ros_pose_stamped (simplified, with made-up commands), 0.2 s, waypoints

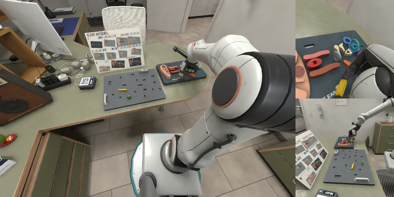R 594 -107 68, 2 19 -98, 75 -65 -11, 26, tips 22 35 176, 22 101 178, 9 64 89, -14 60 80, -31 59 72. Camera 12 156 602, 56 0 -83, 0 -100 0
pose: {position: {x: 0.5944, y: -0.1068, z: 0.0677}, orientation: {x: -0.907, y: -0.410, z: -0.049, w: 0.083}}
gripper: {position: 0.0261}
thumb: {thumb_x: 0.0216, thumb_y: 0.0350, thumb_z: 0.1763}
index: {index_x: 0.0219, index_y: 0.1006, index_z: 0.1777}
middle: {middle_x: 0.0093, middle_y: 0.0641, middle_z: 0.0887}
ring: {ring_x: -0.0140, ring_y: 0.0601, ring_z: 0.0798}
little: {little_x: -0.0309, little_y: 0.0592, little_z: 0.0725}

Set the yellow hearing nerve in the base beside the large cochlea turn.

pose: {position: {x: 0.5968, y: -0.1060, z: 0.0677}, orientation: {x: -0.913, y: -0.403, z: 0.020, w: 0.057}}
gripper: {position: 0.0111}
thumb: {thumb_x: 0.0224, thumb_y: 0.0444, thumb_z: 0.1745}
index: {index_x: 0.0229, index_y: 0.0918, index_z: 0.1758}
middle: {middle_x: 0.0093, middle_y: 0.0641, middle_z: 0.0886}
ring: {ring_x: -0.0142, ring_y: 0.0605, ring_z: 0.0796}
little: {little_x: -0.0304, little_y: 0.0592, little_z: 0.0724}
